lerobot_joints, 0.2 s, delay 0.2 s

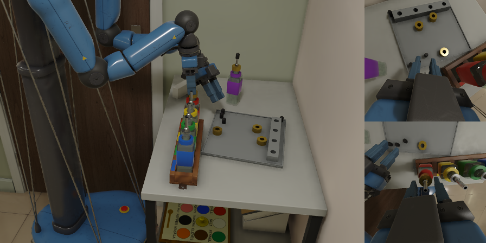R joints -39 14 105 -2 -114 19, 428 57 189, 10 3 -99, 32 -95 0, 45. L joints 5 -13 109 22 -61 -35, 491 181 98, 61 -28 -75, -42 -91 0, 26. Torso joints 825. Base. Camera 770 -1067 807, -26 80 -54, 94 33 2
{"right_j1.pos": -39.1, "right_j2.pos": 14.2, "right_j3.pos": 105.3, "right_j4.pos": -2.3, "right_j5.pos": -114.0, "right_j6.pos": 19.4, "right_grip.pos": 48, "left_j1.pos": 5.5, "left_j2.pos": -12.7, "left_j3.pos": 108.9, "left_j4.pos": 22.4, "left_j5.pos": -60.5, "left_j6.pos": -35.0, "left_grip.pos": 27, "t1.pos": 825.1, "forward.pos": 0.0, "left.pos": 0.0, "turn_left.pos": 0.0}

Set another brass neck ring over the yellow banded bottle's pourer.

{"right_j1.pos": -44.6, "right_j2.pos": -3.9, "right_j3.pos": 120.8, "right_j4.pos": -8.4, "right_j5.pos": -98.9, "right_j6.pos": 23.3, "right_grip.pos": 48, "left_j1.pos": -0.4, "left_j2.pos": -5.8, "left_j3.pos": 104.8, "left_j4.pos": 21.7, "left_j5.pos": -69.7, "left_j6.pos": -38.2, "left_grip.pos": 48, "t1.pos": 825.0, "forward.pos": 0.0, "left.pos": 0.1, "turn_left.pos": 0.0}
